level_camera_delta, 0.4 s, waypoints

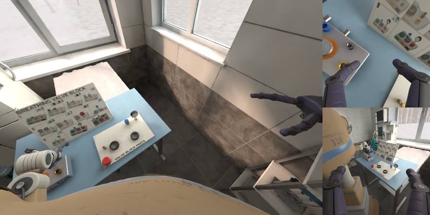R 322 259 192, -98 19 6, 8 12 99, 126, tips 0 -74 146, 0 74 147. L -534 600 166, -43 83 36, 31 -24 92, 70, tips 0 44 146, 0 -43 147. Base. Camera 728, 0 78 62, 100 0 0

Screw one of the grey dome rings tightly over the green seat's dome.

R500500500500500500500 L596519592500494472501t500500500i500499500 B500500500
